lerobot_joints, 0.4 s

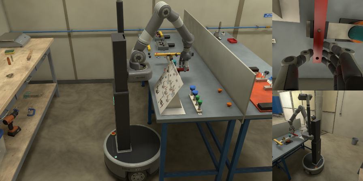R joints 9 22 25 120 -22 46 -76, 498 111 138, -1 4 -100, 7 100 4, 24, tips 0 -24 175, 30 23 178, 0 23 177, -30 22 178. Torso joints 808. Base. Camera -217 -1758 1078, 12 85 -51, 99 -15 -1
{"j1.pos": 9.1, "j2.pos": 22.2, "j3.pos": 24.8, "j4.pos": 120.2, "j5.pos": -22.5, "j6.pos": 46.4, "j7.pos": -76.0, "grip.pos": 16, "thumb_x.pos": 0.0, "thumb_y.pos": -24.3, "thumb_z.pos": 174.6, "index_x.pos": 30.3, "index_y.pos": 23.1, "index_z.pos": 178.1, "middle_x.pos": 0.0, "middle_y.pos": 22.9, "middle_z.pos": 177.4, "ring_x.pos": -30.3, "ring_y.pos": 22.4, "ring_z.pos": 177.9, "t1.pos": 808.1, "forward.pos": 0.0, "left.pos": 0.0, "turn_left.pos": 0.0}

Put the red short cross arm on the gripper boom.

{"j1.pos": 8.9, "j2.pos": 22.8, "j3.pos": 24.6, "j4.pos": 120.1, "j5.pos": -22.6, "j6.pos": 46.2, "j7.pos": -75.8, "grip.pos": 6, "thumb_x.pos": 0.0, "thumb_y.pos": -1.3, "thumb_z.pos": 165.6, "index_x.pos": 30.3, "index_y.pos": 6.3, "index_z.pos": 172.1, "middle_x.pos": 0.0, "middle_y.pos": 8.3, "middle_z.pos": 172.5, "ring_x.pos": -30.3, "ring_y.pos": 8.4, "ring_z.pos": 173.9, "t1.pos": 808.2, "forward.pos": 0.1, "left.pos": 0.0, "turn_left.pos": 0.0}
